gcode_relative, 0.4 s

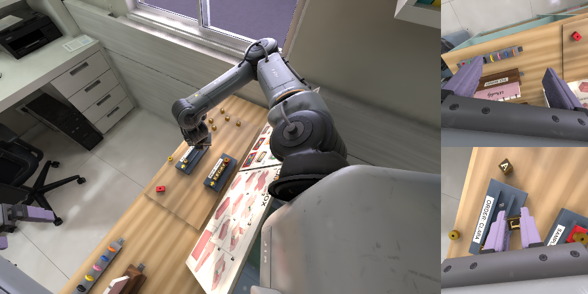R 315 -461 100, 6 -31 -95, -99 -16 0, 21. L 640 -34 330, 0 -6 -100, -74 -67 4, 94. Base. Head -81 60. Camera 170 -66 795, 7 -49 -87, -99 -15 0

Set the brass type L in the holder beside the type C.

T1 G91 G1 X23.5 Y22.0 Z0.1 A0.1 B0.1 C-13.6 S0.2
